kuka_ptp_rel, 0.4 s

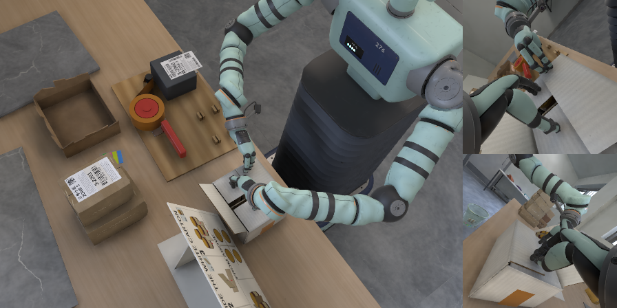R joints 41 29 -39 100 81 -53 -11, 483 22 120, 14 40 -91, 31 85 43, 0, tips 11 40 101, 18 37 104, 2 41 104. L joints 58 33 -39 75 110 -90 -26, 539 84 113, 0 0 -100, 0 100 0, 71, tips 13 2 104, 18 -81 105, 3 -81 105. Torso joints 238. Base. Camera 948 410 1282, -34 -34 -88, -80 59 8

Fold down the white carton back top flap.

R: PTP_REL {A1 0.01, A2 -0.02, A3 -0.03, A4 0.16, A5 -0.20, A6 -0.05, A7 0.24}
R: SET_thumb({thumb_x 0.9, thumb_y 2.5, thumb_z -2.1})
R: SET_index({index_x -0.7, index_y -1.4, index_z -1.1})
R: SET_middle({middle_x -0.1, middle_y -1.5, middle_z -1.0})
L: PTP_REL {A1 3.99, A2 3.62, A3 0.05, A4 5.45, A5 1.11, A6 -0.34, A7 11.34}
L: GRIP(75.5)
L: SET_thumb({thumb_x -0.1, thumb_y 1.3, thumb_z 0.1})
L: SET_index({index_x 0.1, index_y -1.5, index_z -0.3})
L: SET_middle({middle_x 0.1, middle_y -1.6, middle_z -0.1})
